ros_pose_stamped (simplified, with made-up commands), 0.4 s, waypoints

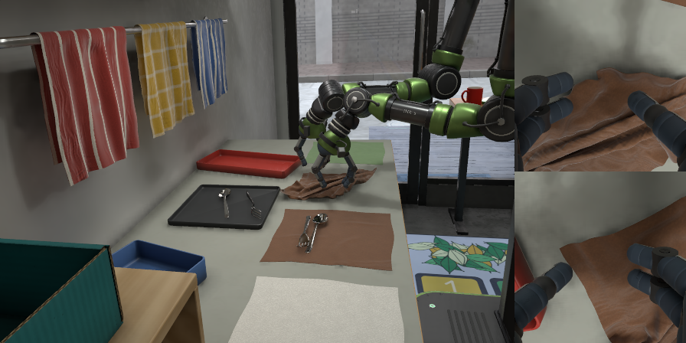R 561 -60 45, 0 0 -100, -94 33 0, 44, tips 0 -32 145, 12 30 147, -12 30 147. L 477 126 51, -1 -3 -100, 97 24 -2, 44, tips 0 31 146, 12 -30 147, -12 -30 147. Base. Camera 381 1334 515, 24 -91 -33, -97 -24 -6
right_pose: {position: {x: 0.5615, y: -0.0601, z: 0.0451}, orientation: {x: 0.578, y: -0.816, z: 0.001, w: 0.001}}
right_gripper: {position: 0.0443}
right_thumb: {thumb_x: 0.0000, thumb_y: -0.0316, thumb_z: 0.1454}
right_index: {index_x: 0.0115, index_y: 0.0298, index_z: 0.1468}
right_middle: {middle_x: -0.0115, middle_y: 0.0299, middle_z: 0.1468}
left_pose: {position: {x: 0.4767, y: 0.1257, z: 0.0509}, orientation: {x: 0.616, y: 0.788, z: -0.015, w: 0.007}}
left_gripper: {position: 0.0442}
left_thumb: {thumb_x: 0.0000, thumb_y: 0.0315, thumb_z: 0.1455}
left_index: {index_x: 0.0115, index_y: -0.0299, index_z: 0.1468}
left_middle: {middle_x: -0.0115, middle_y: -0.0297, middle_z: 0.1465}
base: {forward: 0.0000, left: 0.0000, turn_left: 0.000}

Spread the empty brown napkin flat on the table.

right_pose: {position: {x: 0.5565, y: -0.0518, z: 0.0248}, orientation: {x: 0.578, y: -0.816, z: 0.001, w: 0.001}}
right_gripper: {position: 0.0450}
right_thumb: {thumb_x: 0.0000, thumb_y: -0.0323, thumb_z: 0.1453}
right_index: {index_x: 0.0115, index_y: 0.0297, index_z: 0.1468}
right_middle: {middle_x: -0.0115, middle_y: 0.0297, middle_z: 0.1470}
left_pose: {position: {x: 0.4771, y: 0.1167, z: 0.0251}, orientation: {x: 0.642, y: 0.767, z: -0.001, w: -0.001}}
left_gripper: {position: 0.0454}
left_thumb: {thumb_x: 0.0000, thumb_y: 0.0318, thumb_z: 0.1456}
left_index: {index_x: 0.0115, index_y: -0.0308, index_z: 0.1465}
left_middle: {middle_x: -0.0115, middle_y: -0.0303, middle_z: 0.1464}
base: {forward: -0.0002, left: -0.0001, turn_left: 0.000}
